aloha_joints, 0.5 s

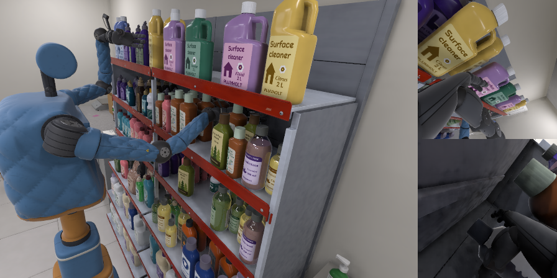R joints 66 7 -20 55 128 53 -34, 794 -328 1560, 100 -1 4, -1 -99 11, 96, tips 16 -37 106, 32 129 107, 6 131 108, -20 131 104. L joints 92 35 -15 105 92 -78 118, 379 136 1850, -9 -99 9, -97 11 23, 96, tips 17 13 122, 29 -106 123, 6 -107 125, -18 -107 121. Torso joints 676. Camera -11 -1023 1812, 57 73 -38, 80 -59 7
[1.604, 0.611, -0.270, 1.826, 1.601, -1.370, 2.067, 1.00, 0.017, 0.013, 0.122, 0.029, -0.106, 0.123, 0.006, -0.107, 0.125, -0.018, -0.107, 0.121, 1.154, 0.116, -0.345, 0.953, 2.228, 0.920, -0.586, 1.00, 0.016, -0.037, 0.106, 0.032, 0.129, 0.107, 0.006, 0.131, 0.108, -0.020, 0.131, 0.104, 0.676]

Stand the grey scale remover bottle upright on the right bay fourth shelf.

[1.604, 0.611, -0.270, 1.826, 1.601, -1.370, 2.067, 1.00, 0.017, 0.013, 0.122, 0.029, -0.106, 0.124, 0.006, -0.107, 0.125, -0.018, -0.107, 0.121, 1.131, 0.113, -0.337, 0.958, 2.218, 0.919, -0.553, 1.00, 0.017, -0.037, 0.107, 0.032, 0.129, 0.106, 0.006, 0.131, 0.108, -0.021, 0.131, 0.104, 0.676]
